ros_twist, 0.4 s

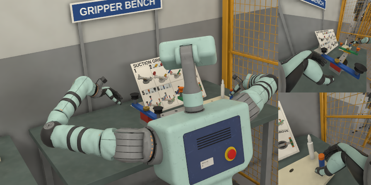R 606 -676 68, 61 35 -71, 50 -87 0, 37, tips 13 15 105, 18 64 105, 4 64 106. L 546 41 233, -37 -63 -68, -87 49 2, 42, tips 13 -12 104, 18 -66 105, 4 -67 105. Base. Camera -849 682 845, 83 -44 -36, -49 -87 -7

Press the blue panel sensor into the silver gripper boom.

right_twist: {linear: {x: -0.002, y: -0.002, z: 0.002}, angular: {x: 0.01, y: -0.03, z: 0.02}}
right_gripper: {position: 0.027}
right_thumb: {thumb_x: 0.000, thumb_y: 0.015, thumb_z: 0.000}
right_index: {index_x: 0.000, index_y: -0.013, index_z: 0.000}
right_middle: {middle_x: 0.000, middle_y: -0.015, middle_z: 0.000}
left_twist: {linear: {x: 0.000, y: 0.000, z: 0.000}, angular: {x: 0.00, y: 0.00, z: 0.00}}
left_gripper: {position: 0.041}
left_thumb: {thumb_x: 0.000, thumb_y: 0.000, thumb_z: 0.000}
left_index: {index_x: 0.000, index_y: 0.000, index_z: 0.000}
left_middle: {middle_x: 0.000, middle_y: 0.000, middle_z: 0.000}
cmd_vel: {linear: {x: 0.000, y: 0.000}, angular: {z: 0.000}}
